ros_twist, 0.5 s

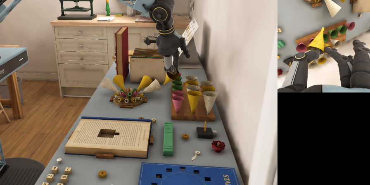R 929 -70 1012, 22 34 -91, 34 85 40, 0, tips 0 -12 175, 30 99 175, 0 8 177, -30 99 175. Base. Camera 830 -1224 1379, -4 92 -38, 100 4 0

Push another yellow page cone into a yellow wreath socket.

twist: {linear: {x: -0.168, y: -0.095, z: -0.156}, angular: {x: 0.41, y: 0.55, z: -0.15}}
gripper: {position: 0.001}
thumb: {thumb_x: 0.000, thumb_y: 0.000, thumb_z: 0.000}
index: {index_x: 0.000, index_y: -0.006, index_z: 0.002}
middle: {middle_x: 0.000, middle_y: 0.000, middle_z: 0.000}
ring: {ring_x: 0.000, ring_y: -0.008, ring_z: 0.004}
cmd_vel: {linear: {x: 0.000, y: 0.000}, angular: {z: 0.000}}
